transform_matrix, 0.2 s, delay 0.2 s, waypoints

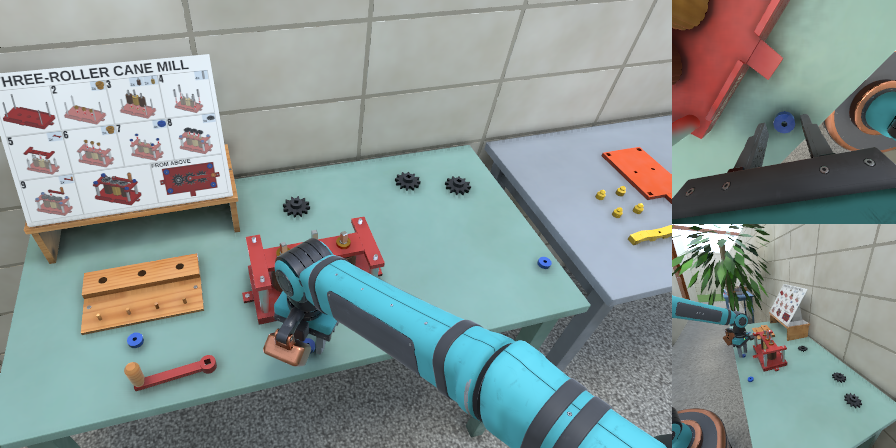R 520 -8 28, 0 0 -100, -90 -44 0, 46. Camera 127 289 869, 51 -47 -72, -65 -76 4
matrix: 0.439 -0.898 0.002 0.520 -0.898 -0.439 0.001 -0.008 -0.001 -0.002 -1.000 0.028; gripper: 0.046

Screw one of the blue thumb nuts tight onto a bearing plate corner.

matrix: 0.436 -0.900 0.004 0.519 -0.900 -0.436 0.000 -0.009 0.002 -0.003 -1.000 0.018
